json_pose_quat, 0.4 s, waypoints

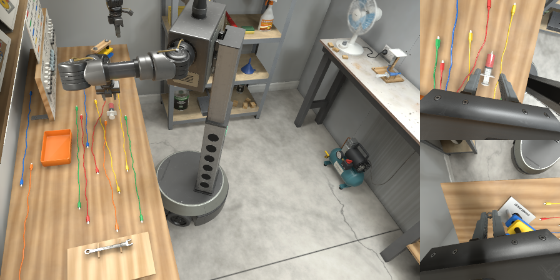R 593 -302 1040, 0 0 -100, -65 76 0, 12. L 438 166 963, 16 -30 -94, -89 -46 0, 40. Base. Camera -222 1304 2050, 7 -68 -73, -97 -22 12
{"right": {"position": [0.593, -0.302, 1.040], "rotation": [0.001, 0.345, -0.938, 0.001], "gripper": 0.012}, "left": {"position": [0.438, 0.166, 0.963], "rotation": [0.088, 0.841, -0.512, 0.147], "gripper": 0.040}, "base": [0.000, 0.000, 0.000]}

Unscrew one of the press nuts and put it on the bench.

{"right": {"position": [0.593, -0.302, 0.974], "rotation": [-0.002, -0.061, -0.998, 0.001], "gripper": 0.007}}
